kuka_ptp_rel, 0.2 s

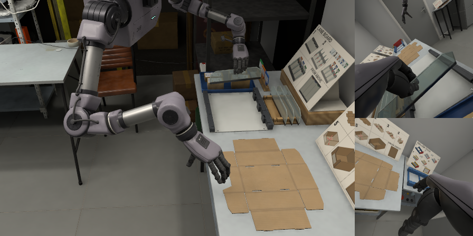R joints -2 40 120 31 -75 19, 468 -406 270, 0 0 -100, 100 0 0, 96, tips 15 -12 123, 26 105 124, 5 106 125, -16 106 122, -40 102 103. L joints -15 60 96 104 -63 -79, 350 439 153, 4 -13 -99, -37 92 -13, 0, tips 15 -43 123, 21 -56 125, 5 -53 125, -11 -51 122, -29 -51 110. Torso joints 612. Base. Camera 685 -1134 1016, -32 74 -59, 93 38 -2

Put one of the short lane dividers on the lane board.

L: PTP_REL {A1 2.59, A2 -3.56, A3 -4.84, A4 -1.60, A5 -7.35, A6 -7.71}
